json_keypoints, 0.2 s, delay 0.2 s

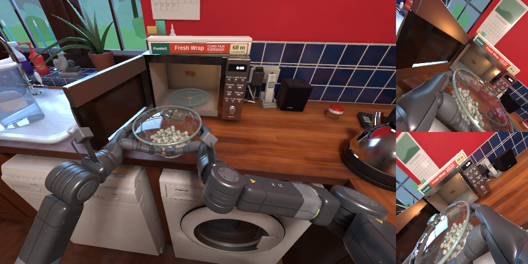R 502 48 1068, 57 79 -23, 81 -58 1, 96, tips 15 -20 118, 19 123 114, 3 119 118, -12 114 117, -28 111 97. L 506 141 1069, 49 -84 -23, -86 -50 -1, 96, tips 14 18 119, 19 -122 114, 3 -117 118, -13 -113 118, -28 -110 98. Base. Head 0 34. Camera 107 2 1389, 80 0 -60, 0 -100 0
{"right": {"points": [434.1, -46.4, 1096.3, 455.3, 82.0, 1067.7, 549.5, 14.3, 1068.9], "thumb": [14.7, -20.2, 117.8], "index": [18.6, 122.7, 113.7], "middle": [2.9, 119.1, 117.5], "ring": [-12.1, 114.4, 116.8], "little": [-28.2, 111.2, 97.4]}, "left": {"points": [447.0, 242.0, 1097.0, 455.8, 112.0, 1068.6, 556.1, 170.4, 1069.9], "thumb": [13.7, 18.2, 118.9], "index": [19.2, -121.8, 114.3], "middle": [2.9, -117.4, 118.5], "ring": [-12.7, -113.3, 117.9], "little": [-28.1, -110.3, 98.2]}, "base": [0.0, 0.0, 0.000], "head": [0.000, 0.600]}

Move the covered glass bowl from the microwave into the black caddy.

{"right": {"points": [432.7, -45.8, 1098.8, 453.2, 82.8, 1070.4, 547.9, 15.8, 1072.5], "thumb": [16.2, -17.5, 119.1], "index": [20.4, 117.9, 116.3], "middle": [3.7, 116.6, 118.3], "little": [-28.2, 111.9, 97.5]}, "left": {"points": [445.8, 239.5, 1099.5, 454.3, 109.6, 1070.9, 554.8, 167.5, 1073.4], "thumb": [15.9, 15.7, 119.5], "index": [22.2, -117.4, 116.9], "middle": [3.7, -114.6, 120.0], "ring": [-12.8, -114.2, 117.9], "little": [-28.2, -110.3, 98.3]}, "base": [-97.9, -0.3, 0.020], "head": [-0.002, 0.599]}
